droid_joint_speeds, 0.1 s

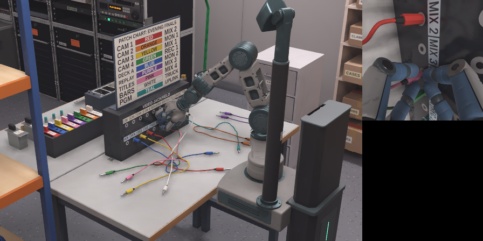R joints 55 -73 15 126 12 -3 60, 632 -57 944, 68 0 -73, 51 -72 48, 17, tips 0 -22 157, 13 0 153, 0 14 153, -20 0 156. Torso joints 580. Base. Camera -864 1605 2016, 58 -69 -43, -77 -64 0

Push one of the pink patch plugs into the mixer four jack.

[0.00, -0.01, -0.13, 0.01, 0.01, 0.11, -0.01, 0.79, 0.000, 0.000, 0.000, 0.020, 0.000, 0.003, 0.000, 0.017, 0.003, 0.000, 0.000, 0.000, 0.000, 0.000, 0.000, 0.00]
